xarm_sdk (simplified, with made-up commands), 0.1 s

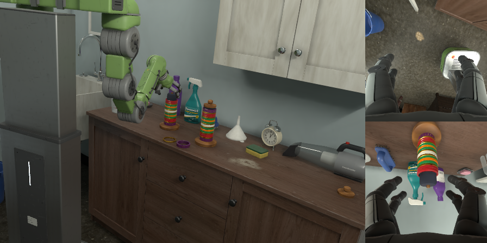R 640 -156 223, 73 1 -68, -1 100 1, 93, tips 19 -57 147, 18 52 146, -18 53 147, -18 -53 147. L 364 478 59, 0 0 -100, 0 -100 0, 126, tips 18 74 147, 18 -74 147, -18 -74 147, -18 74 147. Base. Camera -987 -876 646, 89 34 -31, 39 -92 9
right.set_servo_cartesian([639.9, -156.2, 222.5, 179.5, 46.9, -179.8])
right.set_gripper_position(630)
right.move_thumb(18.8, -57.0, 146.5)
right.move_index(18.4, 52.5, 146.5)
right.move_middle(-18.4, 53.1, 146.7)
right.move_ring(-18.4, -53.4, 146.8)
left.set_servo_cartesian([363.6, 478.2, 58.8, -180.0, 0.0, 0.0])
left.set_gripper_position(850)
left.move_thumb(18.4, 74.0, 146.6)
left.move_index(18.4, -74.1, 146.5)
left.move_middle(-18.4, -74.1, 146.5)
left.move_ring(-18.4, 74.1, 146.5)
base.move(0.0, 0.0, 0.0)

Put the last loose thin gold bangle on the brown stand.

right.set_servo_cartesian([609.7, -172.8, 232.3, 179.7, 39.3, -173.3])
right.set_gripper_position(527)
right.move_thumb(18.8, -49.4, 146.5)
right.move_index(18.4, 44.0, 145.4)
right.move_middle(-18.4, 44.4, 145.6)
right.move_ring(-18.4, -44.8, 145.7)
left.set_servo_cartesian([364.0, 478.1, 58.8, -179.9, 0.0, 0.0])
base.move(-0.2, -0.2, 0.0)
